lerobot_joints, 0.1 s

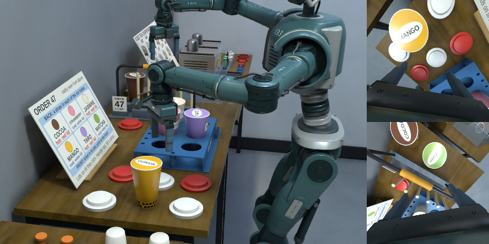R joints 106 30 -102 70 -76 92 -97, 567 -201 260, 1 0 -100, -71 -71 0, 99. L joints 79 73 -78 98 -93 93 -121, 435 419 165, -1 1 -100, 58 -82 -1, 99. Torso joints 456. Base. Camera 136 1721 769, 16 -91 -38, -98 -18 1
{"right_j1.pos": 106.1, "right_j2.pos": 30.5, "right_j3.pos": -101.7, "right_j4.pos": 69.6, "right_j5.pos": -76.2, "right_j6.pos": 91.6, "right_j7.pos": -97.1, "right_grip.pos": 90, "left_j1.pos": 79.4, "left_j2.pos": 73.5, "left_j3.pos": -78.4, "left_j4.pos": 97.8, "left_j5.pos": -92.9, "left_j6.pos": 92.7, "left_j7.pos": -120.9, "left_grip.pos": 90, "t1.pos": 455.6, "forward.pos": 0.0, "left.pos": 0.0, "turn_left.pos": 0.0}

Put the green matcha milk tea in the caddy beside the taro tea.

{"right_j1.pos": 105.7, "right_j2.pos": 33.4, "right_j3.pos": -101.7, "right_j4.pos": 64.9, "right_j5.pos": -77.4, "right_j6.pos": 92.9, "right_j7.pos": -104.5, "right_grip.pos": 90, "left_j1.pos": 79.4, "left_j2.pos": 73.5, "left_j3.pos": -78.4, "left_j4.pos": 97.7, "left_j5.pos": -92.9, "left_j6.pos": 92.7, "left_j7.pos": -120.8, "left_grip.pos": 90, "t1.pos": 455.5, "forward.pos": -0.1, "left.pos": 0.0, "turn_left.pos": 0.0}
